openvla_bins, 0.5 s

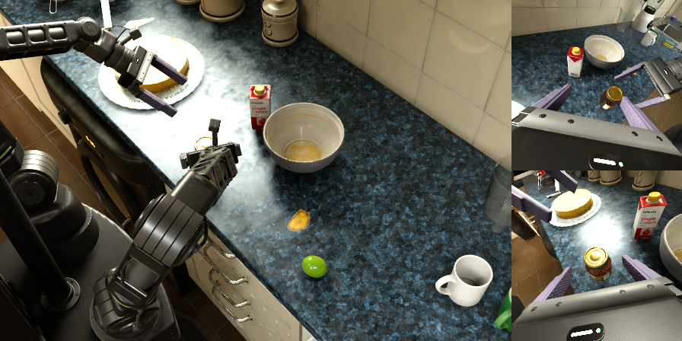R -120 -45 1549, -17 -13 98, 96 -23 13, 110. L -200 -189 1558, 77 49 40, -13 74 -66, 110. Camera 1281, -5 -62 -78

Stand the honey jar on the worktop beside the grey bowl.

123 133 179 128 129 127 162 128 128 128 128 128 128 255
